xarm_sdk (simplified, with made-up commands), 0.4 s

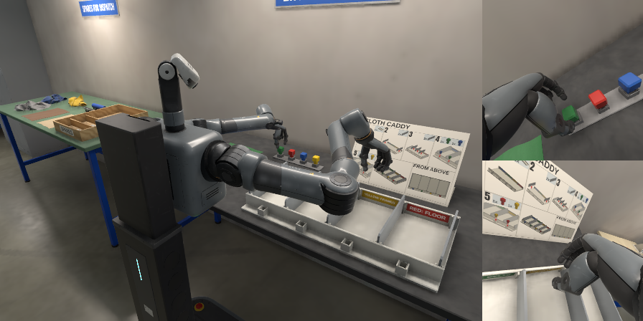R 559 -473 189, 0 0 -100, 77 -63 0, 30, tips 17 23 124, 26 70 125, 6 70 125, -15 70 121. L 791 61 84, 0 -9 -100, -100 -2 0, 28, tips 17 -16 123, 26 -77 125, 6 -44 75, -13 -40 67. Base. Camera -557 -752 728, 70 57 -43, 61 -79 -4
right.set_servo_cartesian([559.5, -473.3, 189.0, -179.8, 0.0, 50.7])
right.set_gripper_position(269)
right.move_thumb(16.9, 23.3, 123.7)
right.move_index(25.7, 70.3, 124.7)
right.move_middle(5.6, 70.0, 124.6)
right.move_ring(-14.6, 70.0, 121.0)
left.set_servo_cartesian([791.0, 61.4, 83.5, 179.9, -5.2, -89.1])
left.set_gripper_position(250)
left.move_thumb(17.0, -15.7, 123.4)
left.move_index(26.3, -77.1, 124.9)
left.move_middle(5.6, -43.8, 74.6)
left.move_ring(-13.1, -40.3, 67.2)
base.move(0.0, 0.0, 0.0)

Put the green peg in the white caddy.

right.set_servo_cartesian([559.6, -473.4, 188.9, -179.8, 0.0, 50.7])
right.set_gripper_position(270)
right.move_thumb(17.0, 22.9, 123.9)
right.move_index(25.7, 70.4, 124.6)
right.move_middle(5.6, 69.5, 124.5)
right.move_ring(-14.9, 69.8, 120.5)
left.set_servo_cartesian([791.3, 63.9, 80.4, 179.6, -5.0, -83.4])
left.set_gripper_position(254)
left.move_thumb(16.3, -15.0, 123.3)
left.move_index(26.1, -76.7, 124.7)
left.move_middle(5.6, -43.8, 74.5)
left.move_ring(-13.1, -41.0, 66.7)
